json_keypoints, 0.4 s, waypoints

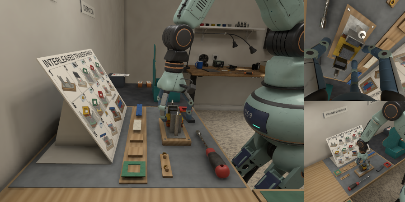R 434 78 69, 5 -1 -100, 99 -9 5, 71, tips 0 -71 147, 26 15 147, -26 15 147. Base. Camera 575 658 311, -13 -94 -31, -99 13 3
{"arm": {"points": [428.7, 78.5, 188.7, 389.2, 81.8, 66.7, 479.5, 73.4, 71.0], "thumb": [0.0, -70.6, 146.9], "index": [25.7, 15.0, 147.0], "middle": [-25.7, 15.2, 146.5]}, "base": [0.0, 0.0, 0.000]}

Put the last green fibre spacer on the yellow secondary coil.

{"arm": {"points": [437.5, 90.0, 225.1, 398.1, 93.3, 103.1, 488.1, 85.0, 107.4], "thumb": [0.0, -69.6, 146.8], "index": [25.4, 15.4, 147.7], "middle": [-26.1, 15.3, 146.8]}, "base": [-0.1, 0.0, 0.000]}
